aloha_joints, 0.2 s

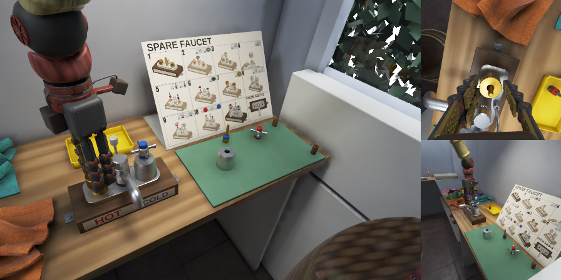R joints -43 24 38 87 0 30 -86, 441 385 968, 1 0 -100, 77 64 1, 46. Torso joints 380. Camera 57 256 1350, 76 -20 -62, -19 -98 9
[-0.754, 0.416, 0.670, 1.519, -0.008, 0.524, -1.498, 0.35, 0.380]

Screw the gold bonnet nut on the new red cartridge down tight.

[-0.752, 0.417, 0.671, 1.520, -0.004, 0.522, -1.800, 0.25, 0.380]
